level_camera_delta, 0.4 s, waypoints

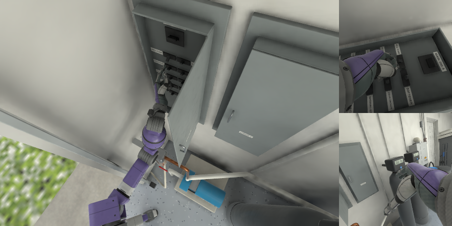R 7 702 -429, 15 57 81, 95 -30 4, 96, tips 15 -12 123, 21 106 124, 4 106 125, -13 107 122. L -37 629 484, 75 -40 53, 53 -12 -84, 0, tips 33 -78 95, 28 -110 121, 5 -40 64, -10 -37 59. Camera 2187, -8 90 44, 100 9 0

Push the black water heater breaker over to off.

R500500500 L512522520500500500500i501500500r500500500
